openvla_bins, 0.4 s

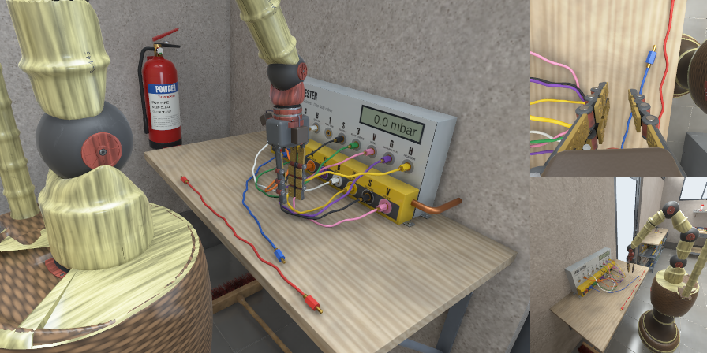R 58 37 860, 4 94 34, -78 25 -58, 30. Base. Camera 527, 4 -90 -43

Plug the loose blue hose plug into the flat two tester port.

129 169 80 126 168 148 58 128 128 128
